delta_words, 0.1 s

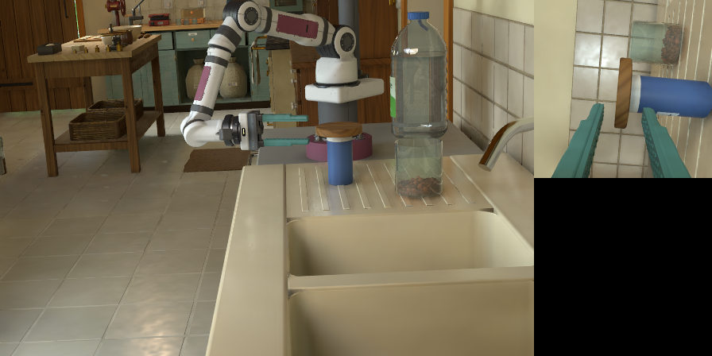R 59 344 1768, 97 0 -23, 0 100 0, 39. Camera 1329, -1 25 97, 100 5 0

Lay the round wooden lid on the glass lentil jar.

R right 14 near 4 tipaway 0 close 4
